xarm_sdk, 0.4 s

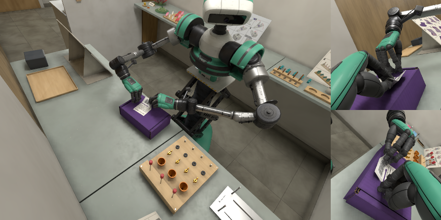R 510 -97 901, -1 15 -99, -20 97 15, 0, tips 14 48 118, 24 47 125, 3 48 124, -12 51 122, -28 53 109. L 467 -16 918, 27 -66 -70, -60 45 -66, 0, tips 14 -40 124, 24 -48 125, 7 -52 125, -10 -43 56, -22 -42 51. Base. Camera 896 490 1574, -50 -47 -73, -76 65 11
right.set_servo_cartesian([509.6, -97.3, 900.9, 171.5, 0.9, -168.5])
right.set_gripper_position(0)
right.move_thumb(13.6, 47.9, 117.9)
right.move_index(24.4, 47.0, 124.7)
right.move_middle(2.8, 48.3, 124.0)
right.move_ring(-12.2, 50.5, 121.7)
right.move_little(-27.7, 53.3, 109.5)
left.set_servo_cartesian([467.3, -16.2, 917.5, -136.9, -15.8, -141.2])
left.set_gripper_position(0)
left.move_thumb(14.5, -40.3, 124.0)
left.move_index(23.6, -48.3, 124.7)
left.move_middle(6.7, -51.9, 125.0)
left.move_ring(-10.1, -43.2, 55.8)
left.move_little(-21.9, -41.6, 51.2)
base.move(0.0, 0.0, 0.0)

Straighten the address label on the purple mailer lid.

right.set_servo_cartesian([508.5, -99.6, 891.0, 172.0, 0.3, -168.5])
right.move_thumb(9.5, 41.4, 119.8)
right.move_index(26.7, 52.2, 126.4)
right.move_middle(2.2, 51.2, 126.3)
right.move_ring(-12.2, 50.7, 121.7)
right.move_little(-27.7, 53.2, 109.5)
left.set_servo_cartesian([475.4, -9.6, 933.4, -133.3, -23.1, -141.7])
left.move_thumb(21.5, -72.3, 107.0)
left.move_index(18.6, -34.0, 117.5)
left.move_middle(4.4, -36.2, 115.2)
left.move_ring(-10.3, -43.5, 55.6)
left.move_little(-21.1, -40.7, 52.0)
base.move(-0.1, 0.1, 0.0)
